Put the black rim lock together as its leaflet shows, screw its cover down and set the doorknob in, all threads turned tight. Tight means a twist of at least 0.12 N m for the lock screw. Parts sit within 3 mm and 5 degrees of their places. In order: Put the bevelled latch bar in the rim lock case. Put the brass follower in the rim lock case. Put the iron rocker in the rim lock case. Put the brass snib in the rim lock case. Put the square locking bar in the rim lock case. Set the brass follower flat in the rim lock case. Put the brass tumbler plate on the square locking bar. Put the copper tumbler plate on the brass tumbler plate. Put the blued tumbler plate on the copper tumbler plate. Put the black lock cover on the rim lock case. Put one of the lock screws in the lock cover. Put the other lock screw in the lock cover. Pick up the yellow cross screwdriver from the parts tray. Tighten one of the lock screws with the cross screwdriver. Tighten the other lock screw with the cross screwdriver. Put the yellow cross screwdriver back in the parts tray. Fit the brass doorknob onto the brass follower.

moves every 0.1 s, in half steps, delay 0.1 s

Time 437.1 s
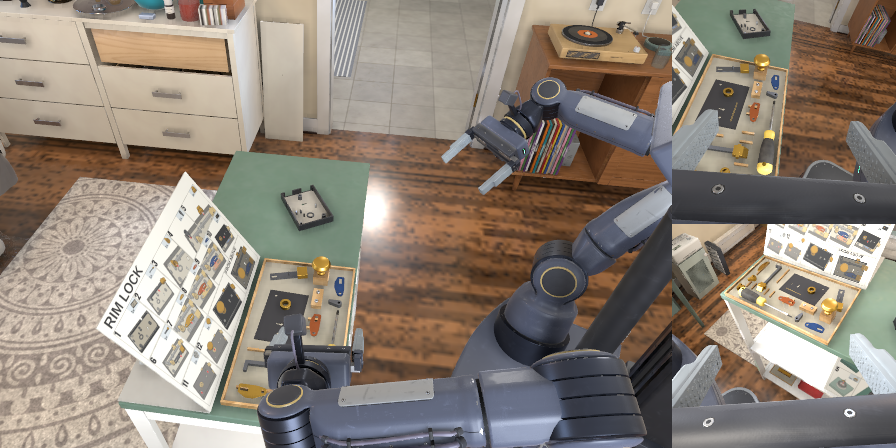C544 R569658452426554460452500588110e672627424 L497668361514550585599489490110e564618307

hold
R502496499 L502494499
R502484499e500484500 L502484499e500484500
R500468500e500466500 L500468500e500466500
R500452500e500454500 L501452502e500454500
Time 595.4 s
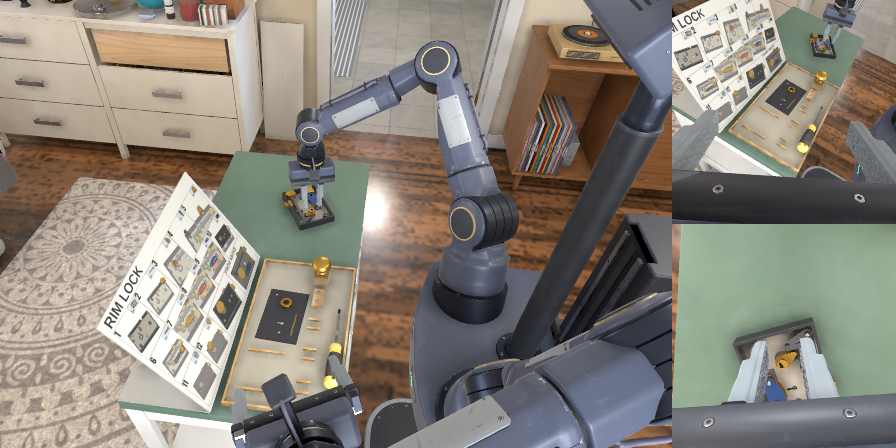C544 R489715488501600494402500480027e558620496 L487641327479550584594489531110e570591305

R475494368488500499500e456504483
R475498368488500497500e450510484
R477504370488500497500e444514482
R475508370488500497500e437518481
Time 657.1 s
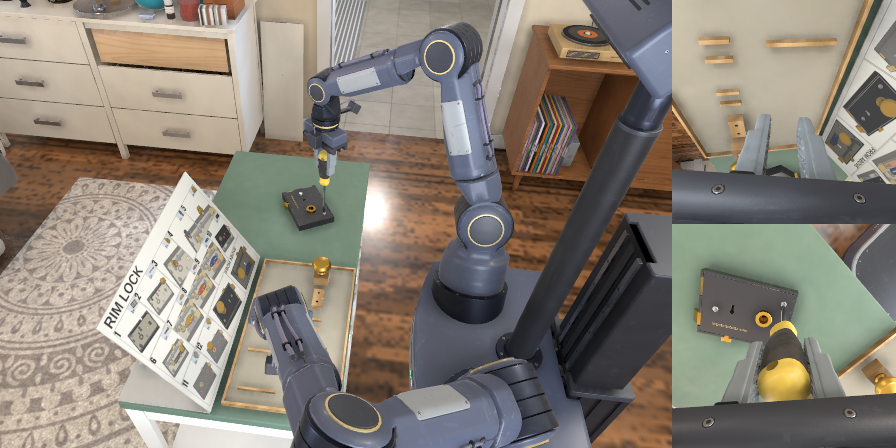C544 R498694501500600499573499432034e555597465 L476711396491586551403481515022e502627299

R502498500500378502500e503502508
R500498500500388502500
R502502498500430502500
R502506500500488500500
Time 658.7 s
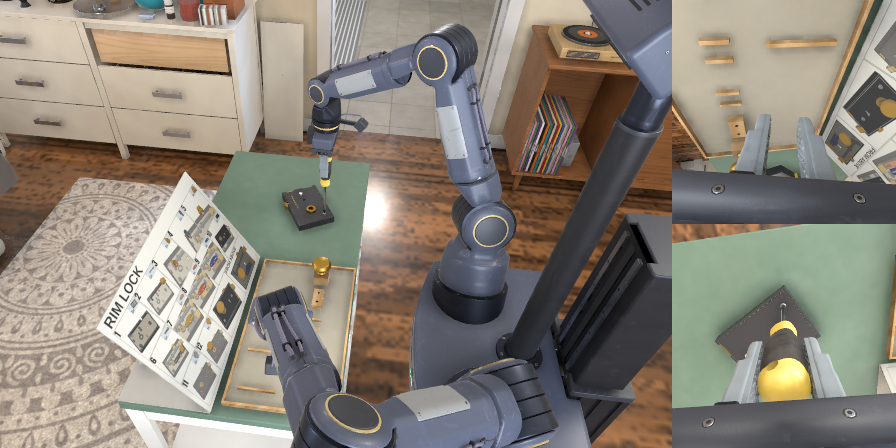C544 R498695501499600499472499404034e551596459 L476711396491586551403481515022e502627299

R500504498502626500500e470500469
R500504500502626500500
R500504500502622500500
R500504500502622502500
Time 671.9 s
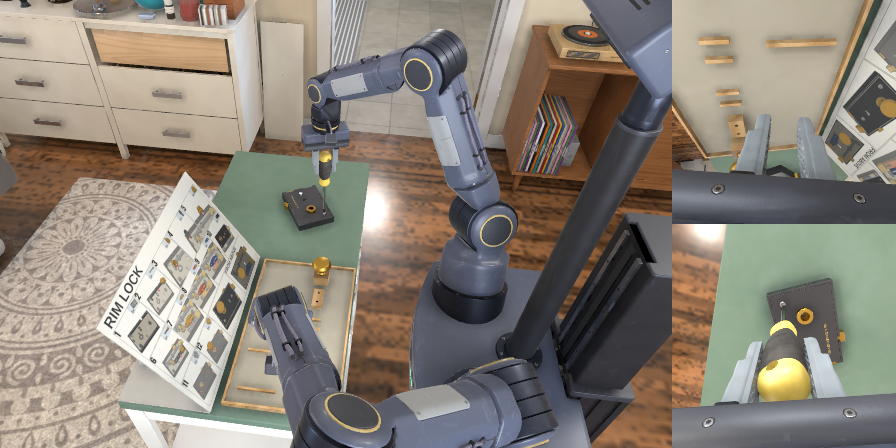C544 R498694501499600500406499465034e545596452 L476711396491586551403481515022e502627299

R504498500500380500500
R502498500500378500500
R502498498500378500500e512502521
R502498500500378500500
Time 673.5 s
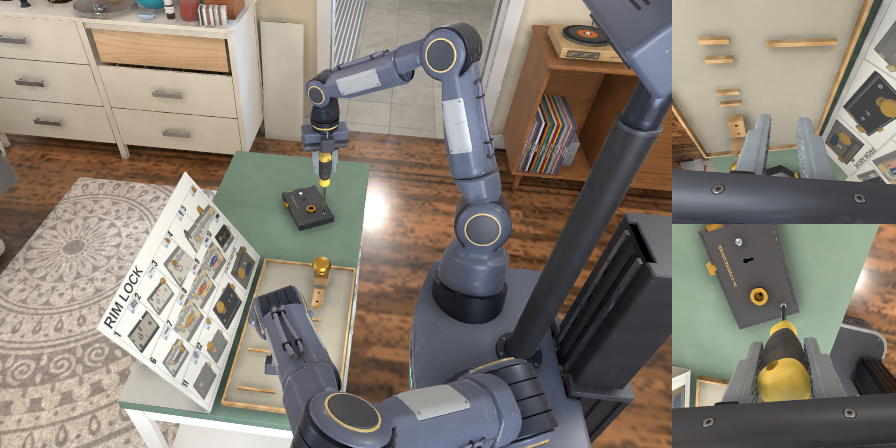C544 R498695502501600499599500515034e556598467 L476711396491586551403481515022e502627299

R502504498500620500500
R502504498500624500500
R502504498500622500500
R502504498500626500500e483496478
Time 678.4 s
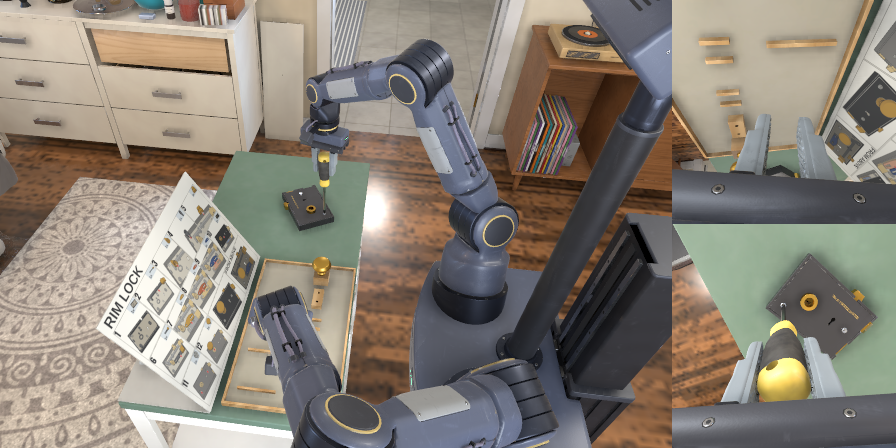C544 R497695501500600500411500545034e538599445 L476711396491586551403481515022e502627299

hold
hold
hold
R502508502500532500500
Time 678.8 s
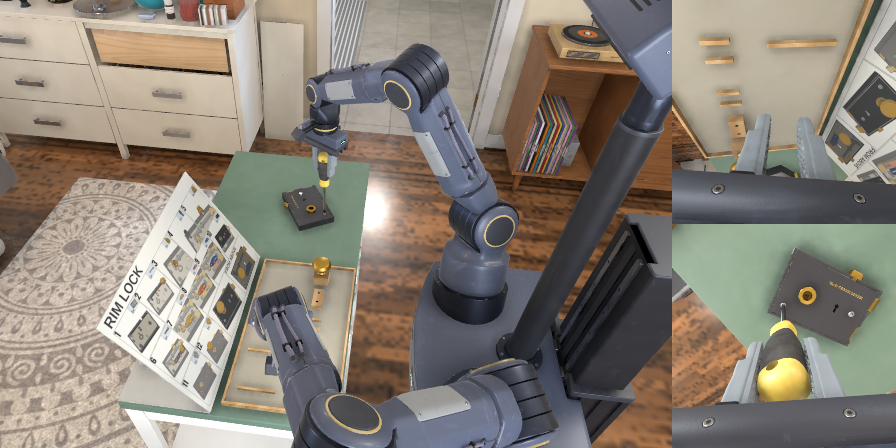C544 R497695501500600501422500562034e536599443 L476711396491586551403481515022e502627299

R502508502500562500500
R502508500502574500500
R502508500502570500500
R502508500502548500500
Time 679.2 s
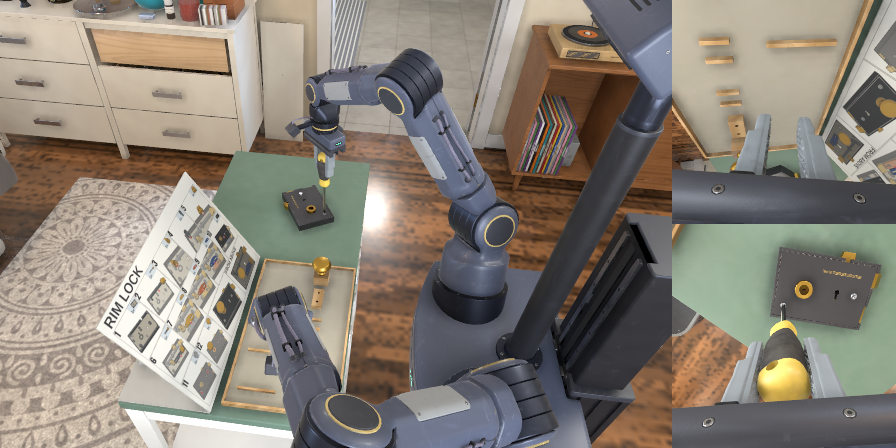C544 R497695501501600501451500587034e532602440 L476711396491586551403481515022e502627299

hold
hold
hold
R502508500500532500500e480514486
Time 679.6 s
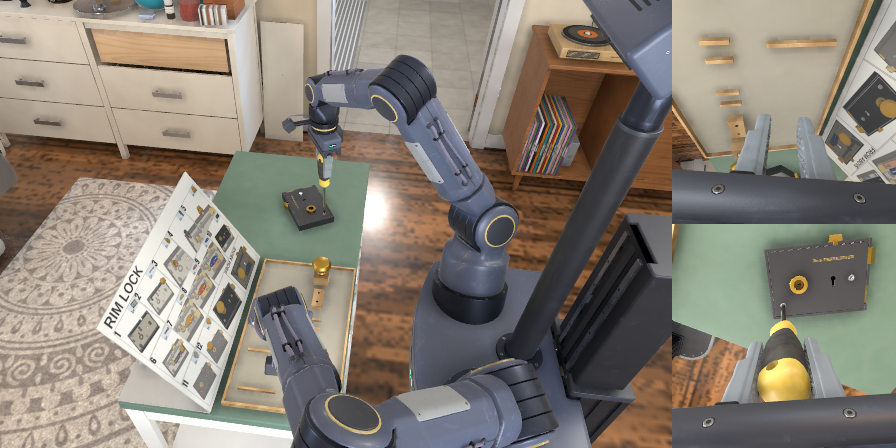C544 R497695501501600501464500593034e531602439 L476711396491586551403481515022e502627299

R502508500500560500500e469522477
R502506500502576500500
R502506500502572500500
R504506500502548500500
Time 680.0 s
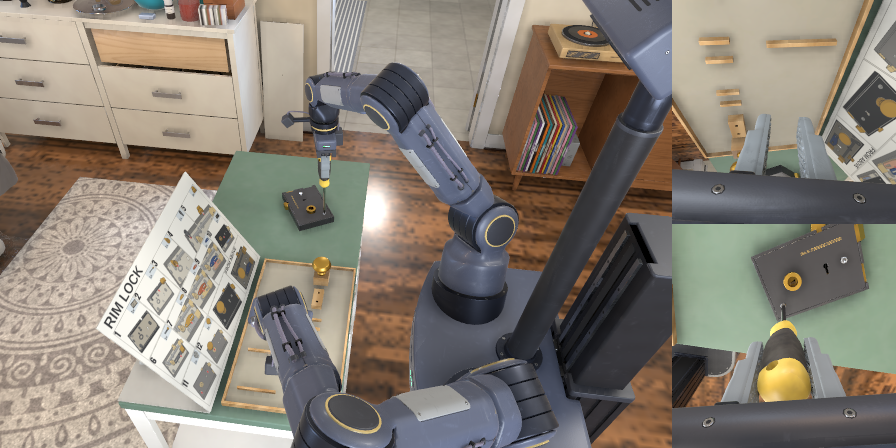C544 R497695501501600500495500600034e527605436 L476711396491586551403481515022e502627299

R502506500500522500500
hold
hold
R504494500500498500500
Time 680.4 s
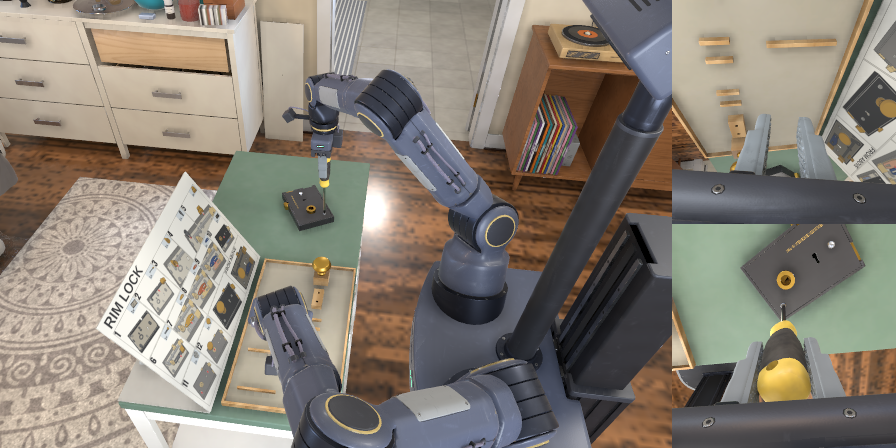C544 R497695501501600500514500599034e525607434 L476711396491586551403481515022e502627299

R502480500500490500500
R500472504500472500500
R497474506500450500500
R489482513500420500500
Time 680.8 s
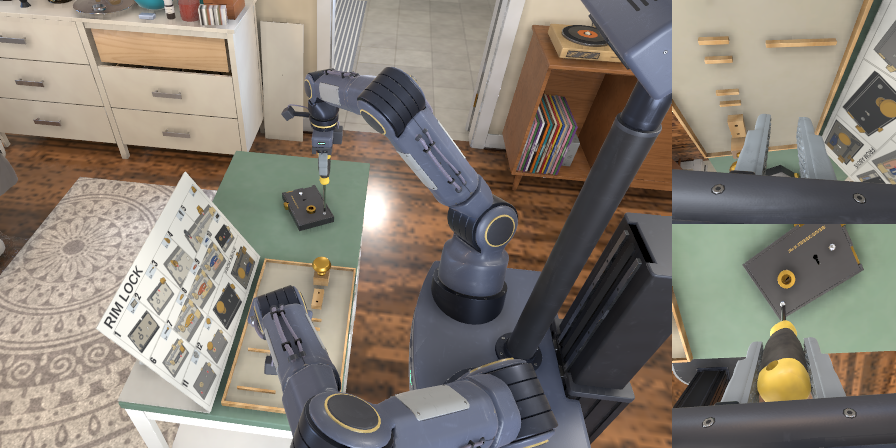C544 R497692502501600500505500600034e527605435 L476711396491586551403481515022e503627299

R486484516498398500500
R484488520498386500500
R486490518498384502500e519492544
R484492518498382502500
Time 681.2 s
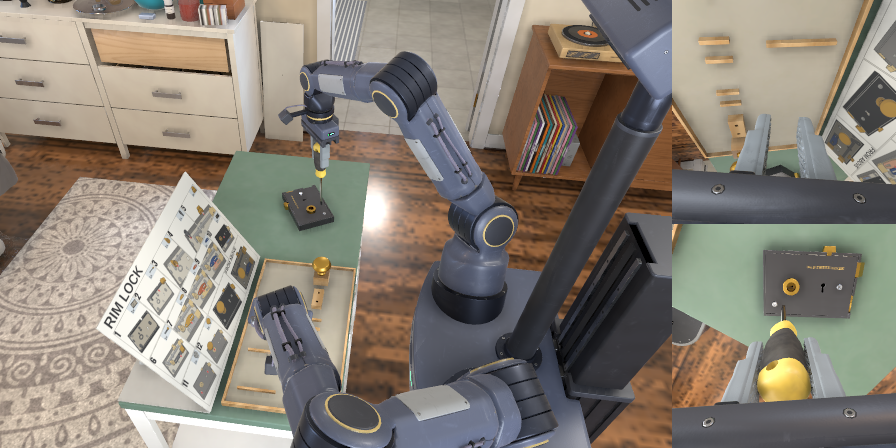C544 R494689505501600500442501582034e532602443 L476711396491586551403481515022e503627299

R484492518498382502500
R486492518500386500500
R486494518500384500500
R484494518498382500500
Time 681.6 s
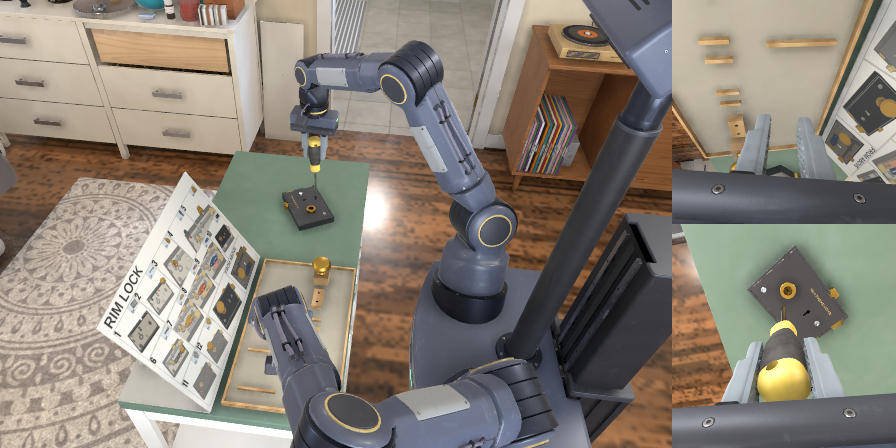C544 R491688509501600500401501513034e536601451 L476711396491586551403481515022e502627299

R484496520498382502500
R486498518498382502500e502512532
R486498518500384502500e497512528
R484498516500382502500e497514530
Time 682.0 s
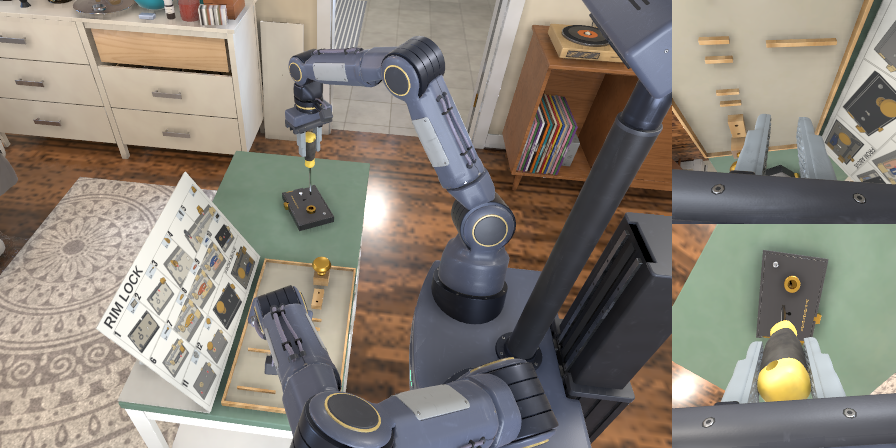C544 R487688513500600499424500435034e538603459 L476711396491586551403481515022e502627299

R484498518500380502500e498516532
R486500518500384500500
R486502518500382502500
R486506518500382502500
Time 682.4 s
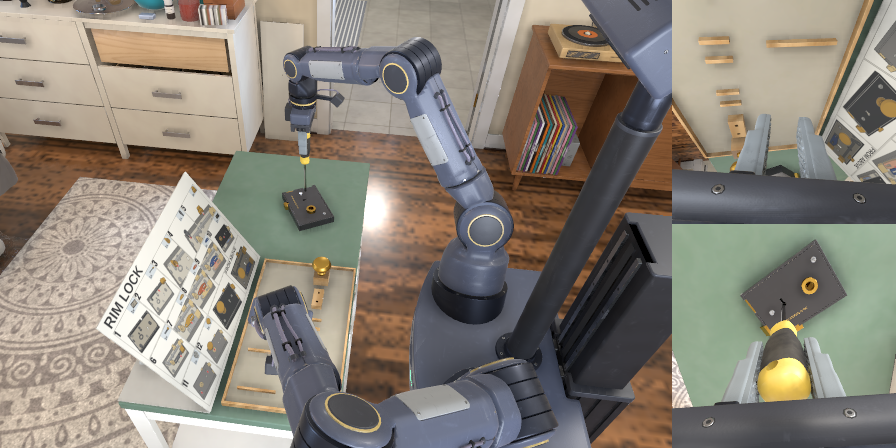C544 R484688517500600499497499400034e538606465 L476711396491586551403481515022e503627299

R486508518500386502500
R487510513500406502500
R491512509500434502500
R496510504500464500500
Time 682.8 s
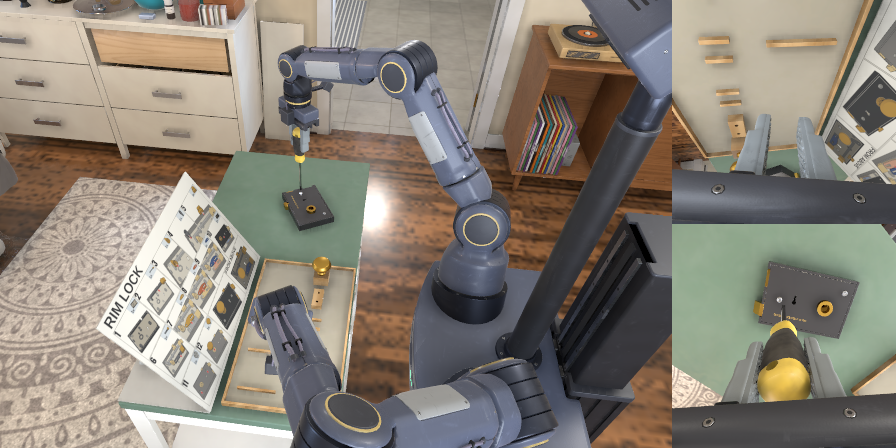C544 R480690521500600499569499427034e538609471 L476711396491586551403481515022e503627299

hold
hold
hold
hold
hold
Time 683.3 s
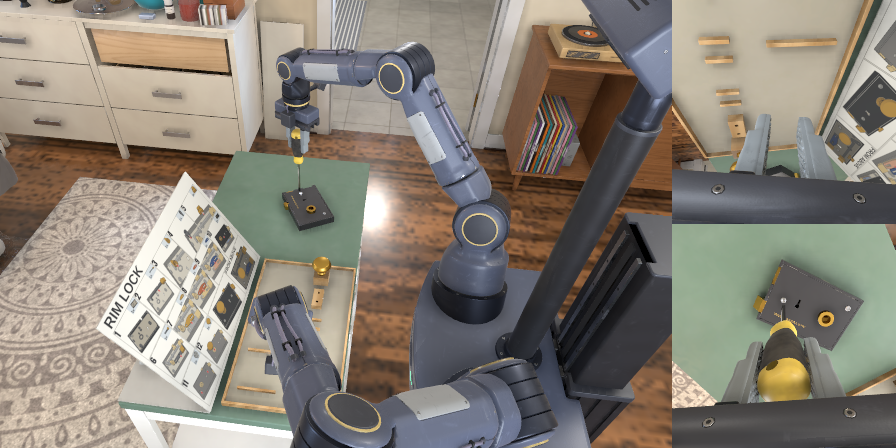C544 R480691521500600499579499439034e537611473 L476711396491586551403481515022e503627299

R504500500
R508504503
R508506503
R506506501
R502506500
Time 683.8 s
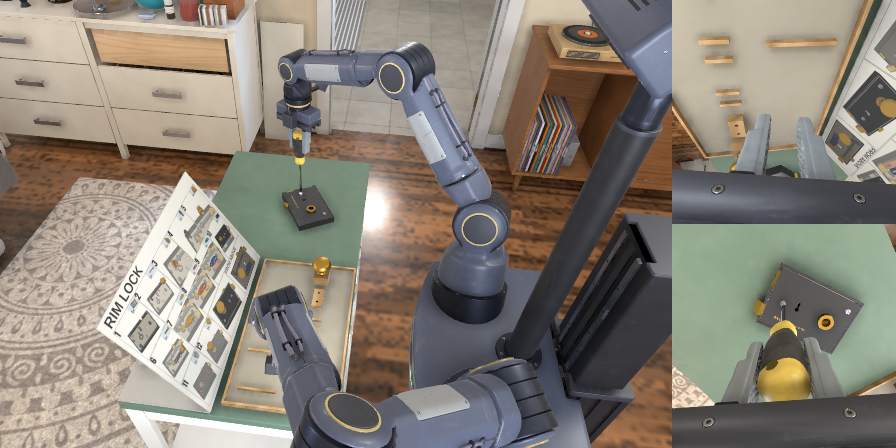C544 R481693522500600499579499439034e537611473 L476711396491586551403481515022e503627299

R502506498
R502504498
R502504498
R502504498
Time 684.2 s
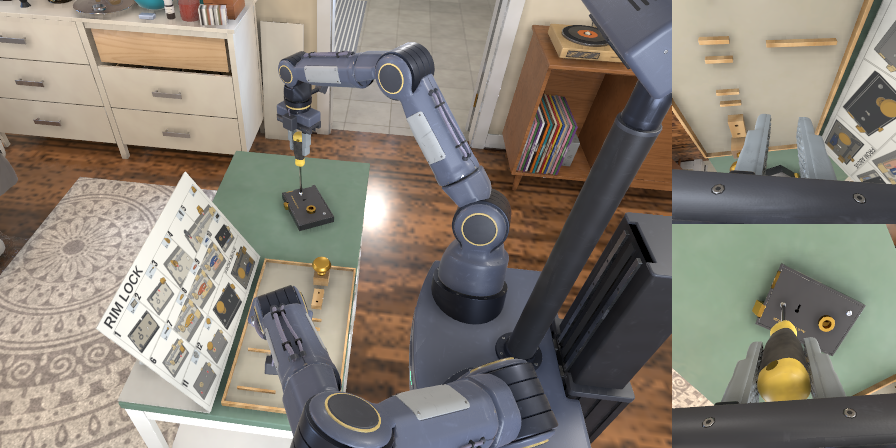C544 R481694522500600499579499439034e537611473 L476711396491586551403481515022e503627299

R502506498
R502506498
R502498498500500500500
hold
hold
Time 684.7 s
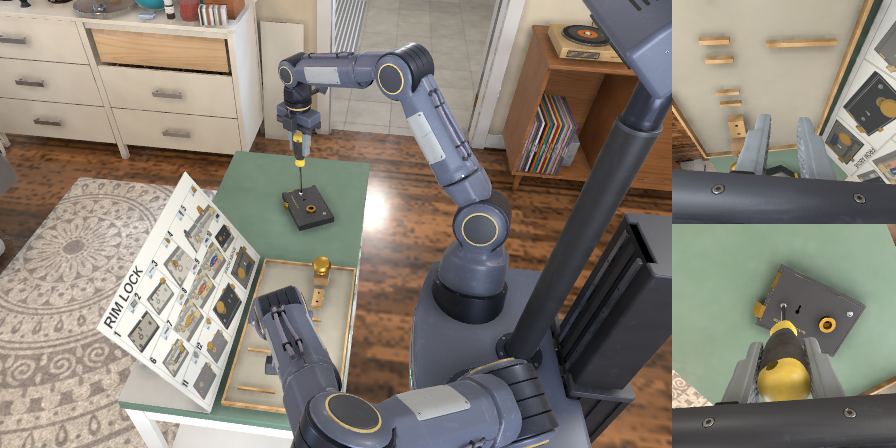C544 R481694522501600499579499439034e537611473 L476711396491586551403481515022e502627299

hold
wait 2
R502502498500548502500
R502504498500596500500
R502504498500622500500
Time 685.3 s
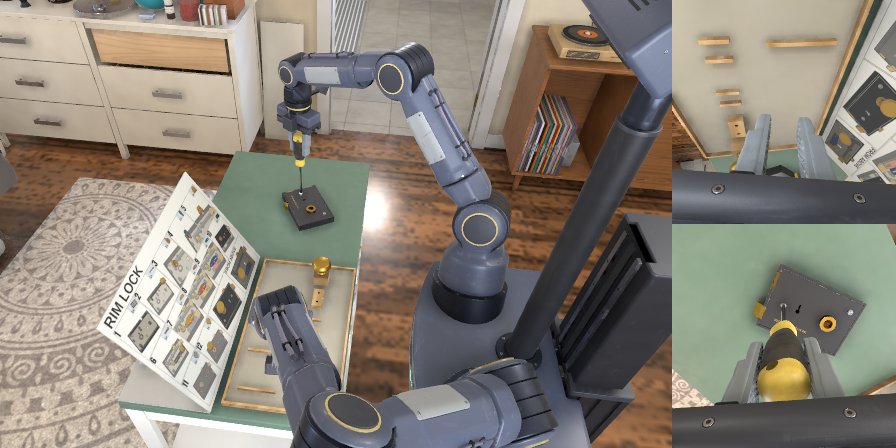C544 R481694522500600499564500423034e536611472 L476711396491586551403481515022e503627299

R500504498500624500500
R502504498500628500500
R500504498500626500500
R502506498500626500500e475506475
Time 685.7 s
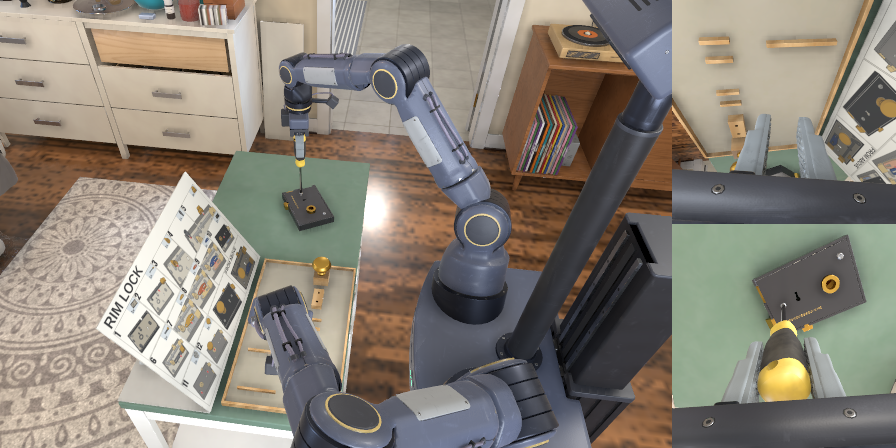C544 R481694522500600499494499400034e534611470 L476711396491586551403481515022e502627299

R502506498500624500500
R500506498500626500500
R500504500500624500500
R500504500500624500500
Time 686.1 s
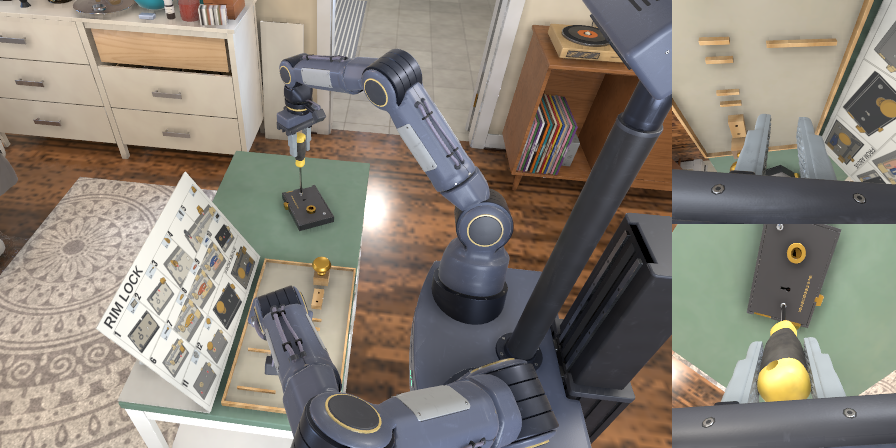C544 R481694522499600500419499442034e529612465 L476711396491586551403481515022e502627299

R502506500502624500500
R502504498502626500500e469516473
R502504500502626500500
R502504500500626500500
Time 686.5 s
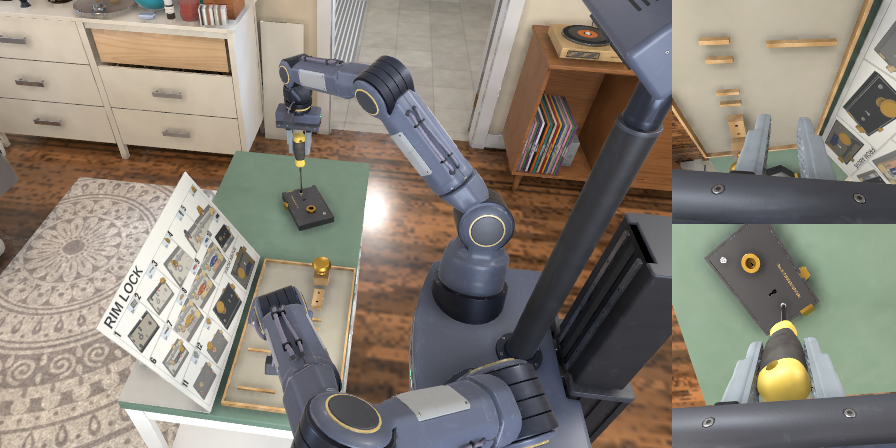C544 R481694522499600500403499524034e525614461 L476711396491586551403481515022e503627299

R502504500500628500500
R502504500500628498500
R502504500500618498500
R502504498500576498500e476520485
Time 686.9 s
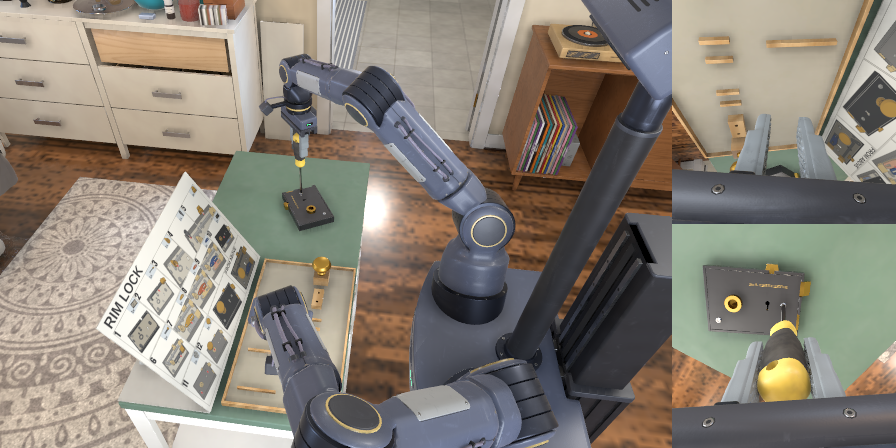C544 R480695522500600500457500590034e520617457 L476711396491586551403481515022e503627299

R502504498502532500500
hold
hold
hold
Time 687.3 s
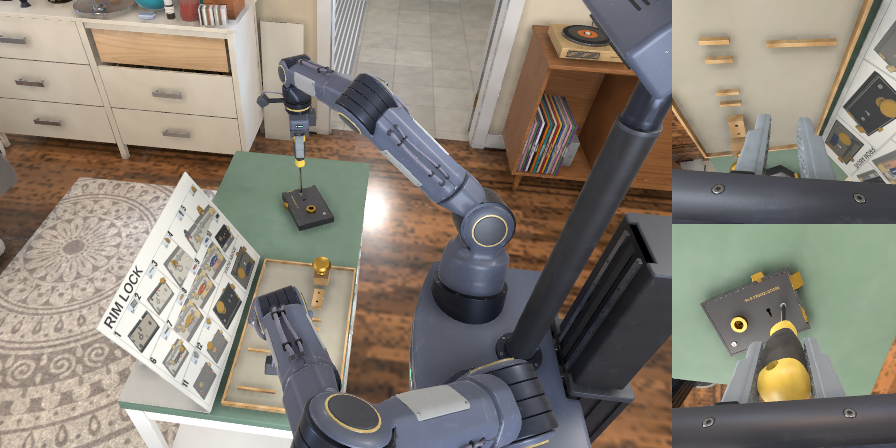C544 R480695522500600501490499599034e517619454 L476711396491586551403481515022e502627299

R502498500500494500500
R502494500500482500500
R504492500500444500500
R504494500500404500500
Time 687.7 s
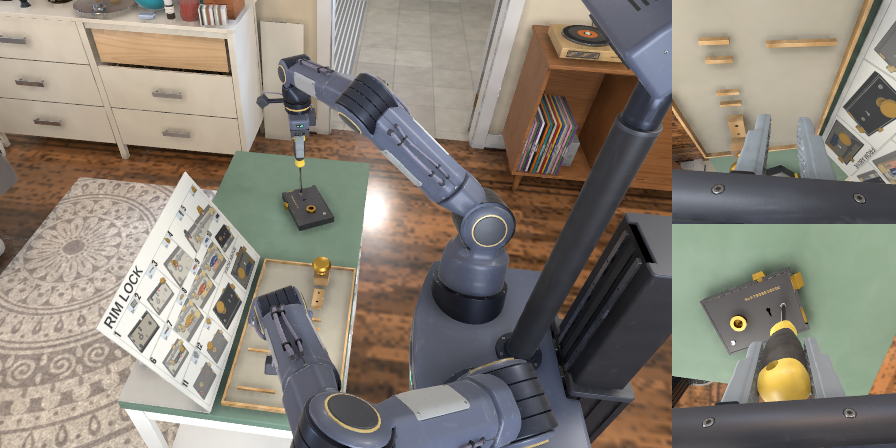C544 R480694522500600501485499599034e518618455 L476711396491586551403481515022e502627299

R504496498500380500500
R502496498500376500500
R502498498500380500500
R502498500500380500500e518492520
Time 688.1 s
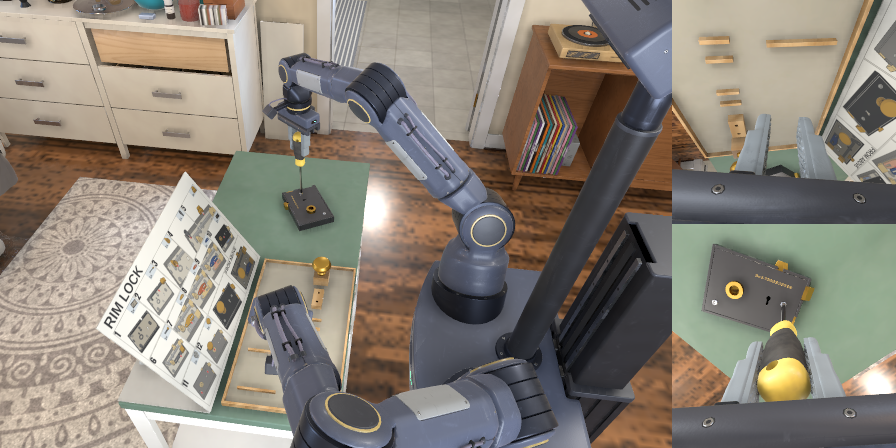C544 R481694522500600501421500561034e523614458 L476711396491586551403481515022e503627299

R502498498498380500500
R502498498500378500500
R502496500500378502500
R504496500500378500500
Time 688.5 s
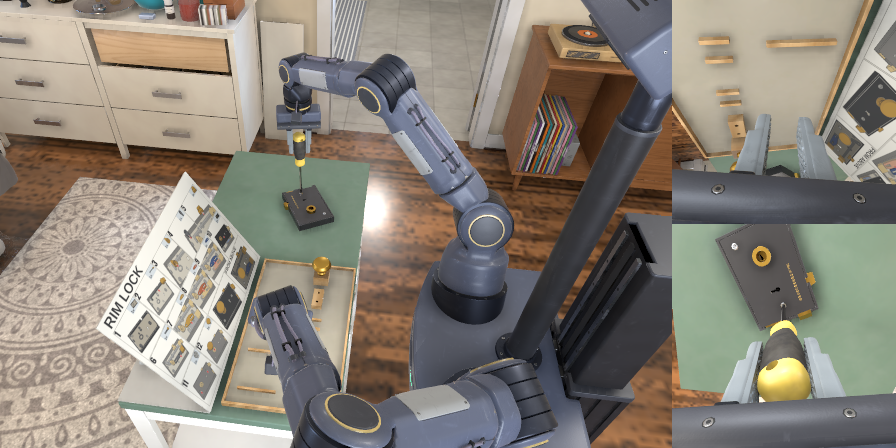C544 R480694522500600500402500480034e527612462 L476711396491586551403481515022e503627299

R504496500500376500500
R502498498500378500500e514498517
R502498498500380500500
R502498498500376500500
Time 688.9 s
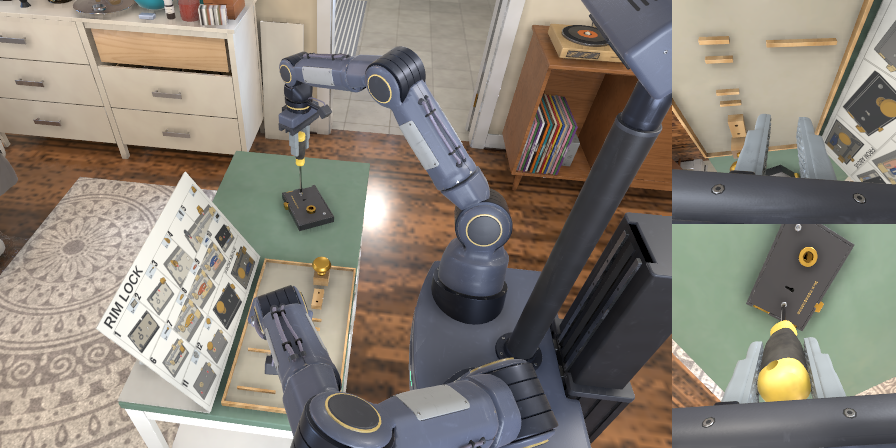C544 R481694522499600500451499413034e532611467 L476711396491586551403481515022e503627299

R502498500500378500500
R502498500500380502500
R502498498500380502500
R502498498500376500500
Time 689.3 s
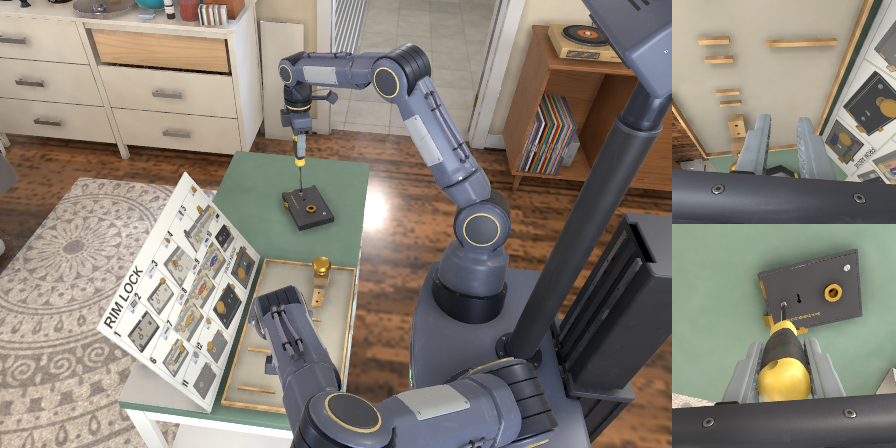C544 R481694522500600499534499406034e535611471 L476711396491586551403481515022e503627299

R502498500500376500500
R502498500500378500500e508504513
R502498500500378502500
R502498498500386502500
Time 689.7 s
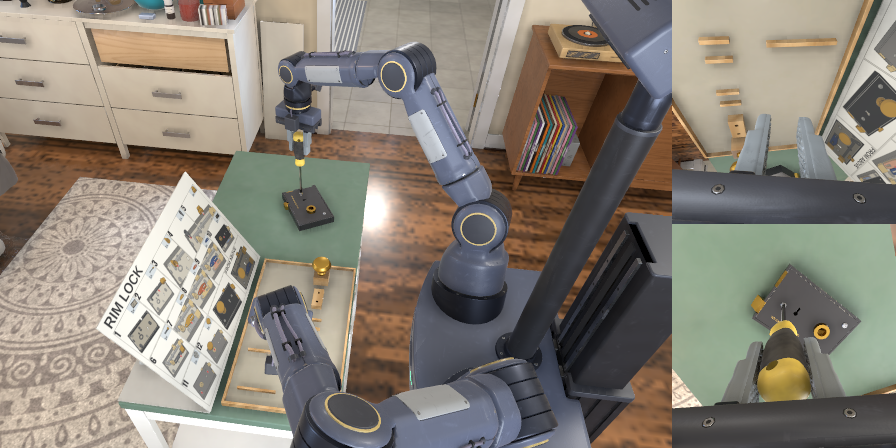C544 R481694522500600499594499466034e538611475 L476711396491586551403481515022e503627299

R504502498500434500500
R502506498500488500500
R502506498500550500500
R502504498500596500500
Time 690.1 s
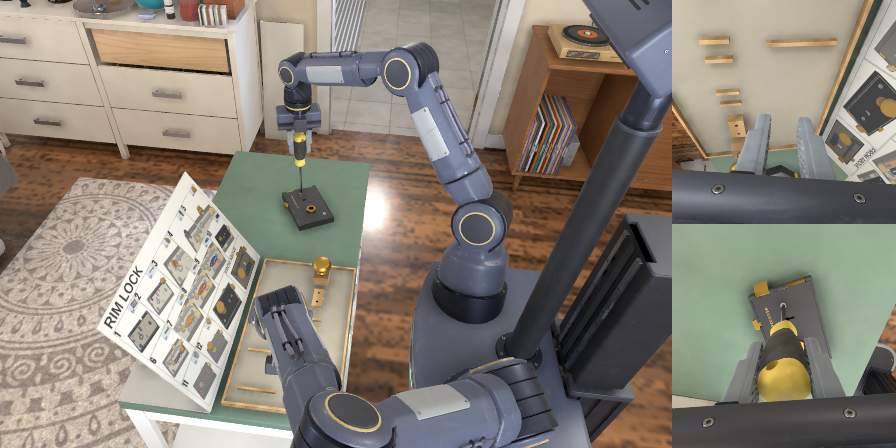C544 R481694522500600500599500515034e540611477 L476711396491586551403481515022e502627299

R502504496500618500500
R502504496500624500500
R502504498500626500500
R502504498500622500500e475504479
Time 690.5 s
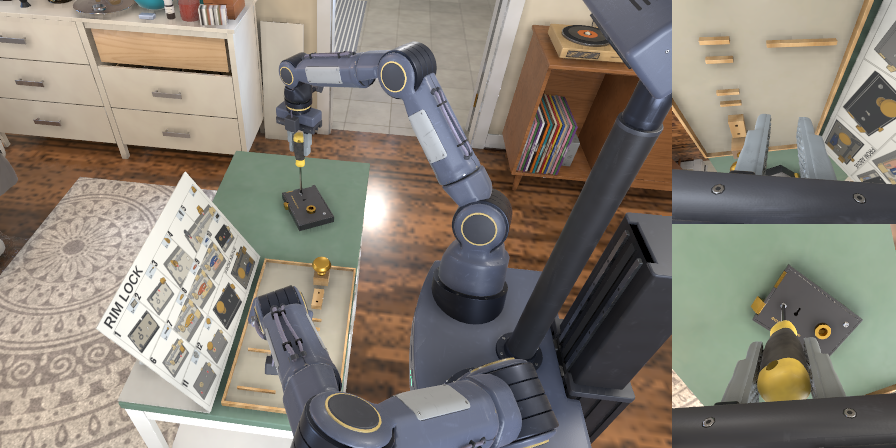C544 R481695522500600500583500444034e538611474 L476711396491586551403481515022e502627299

R500504498500624500500
R500504498500626500500
R500504498500626500500
R502504498500624502500
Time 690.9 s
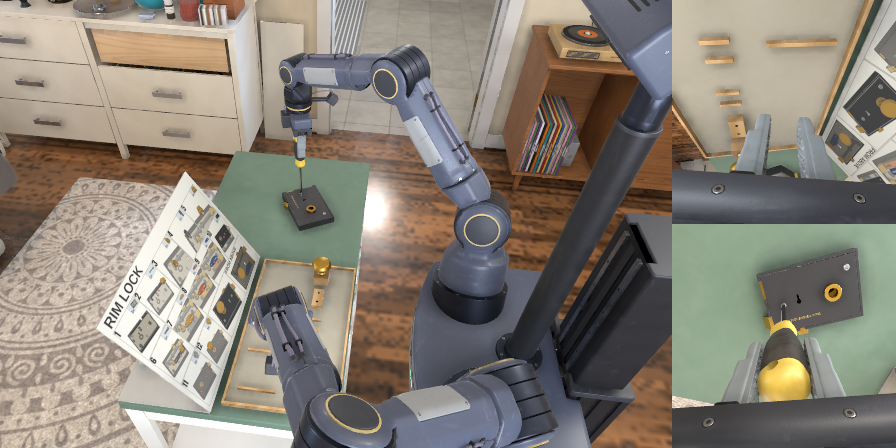C544 R481695522500600499511499401034e534611470 L476711396491586551403481515022e503627299

R502504498500624500500
R500504498500626500500e473508475
R500504498500626500500
R500504498502622500500
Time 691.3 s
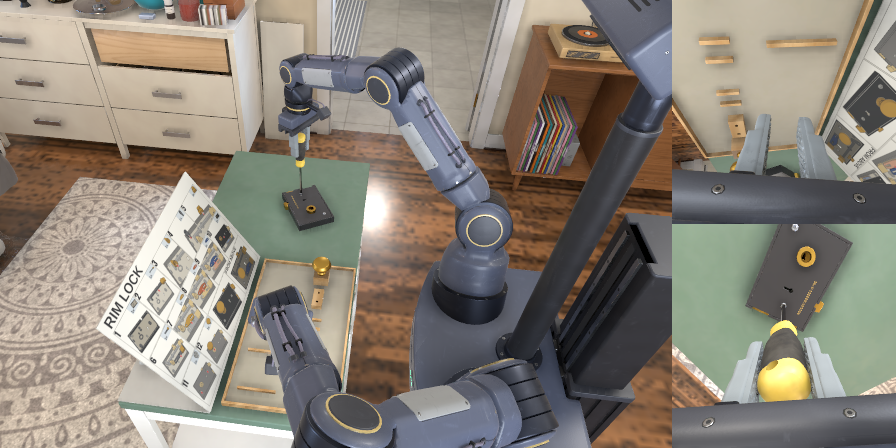C544 R481695522499600499431499428034e530612466 L476711396491586551403481515022e503627299

R502504500500624500500
R502504500500624500500
R502504500500626500500e469516475
R502504498502624500500
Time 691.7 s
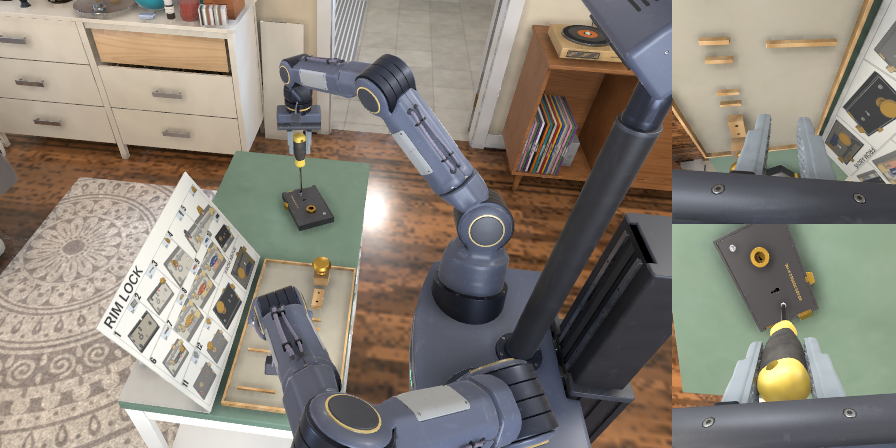C544 R481695522499600500400499505034e526613462 L476711396491586551403481515022e503627299

R500504498502624500500
R502504500500626500500
R502504500500626500500
R502504500500618500500
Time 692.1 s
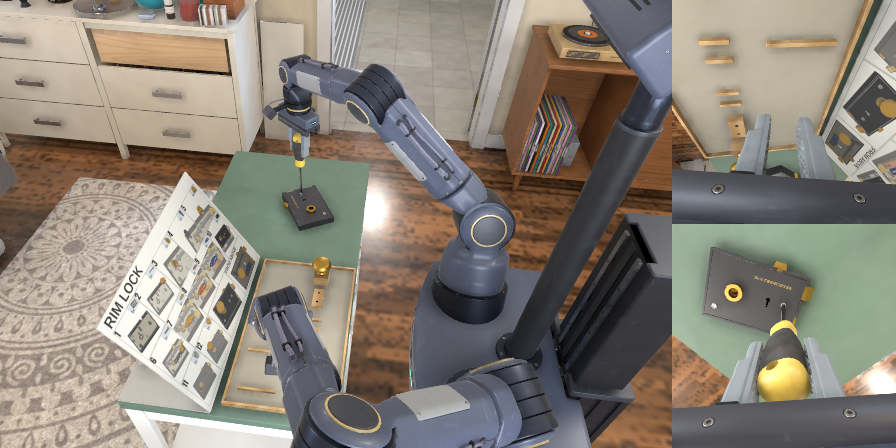C544 R480695522500600501438499579034e521616457 L476711396491586551403481515022e502627299

R502504498500578498500
R502504500500534498500
hold
R502504500500502500500
